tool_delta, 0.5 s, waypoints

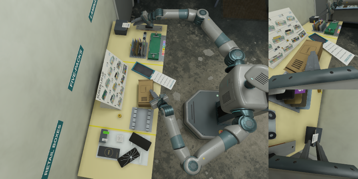R -101 1258 1093, -86 50 14, -49 -87 8, 24. L 38 1242 425, -36 58 73, 90 -1 44, 0. Base. Camera 1360, -7 94 34, 100 7 0

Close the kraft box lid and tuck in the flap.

R500500500 L487502508 B500500500
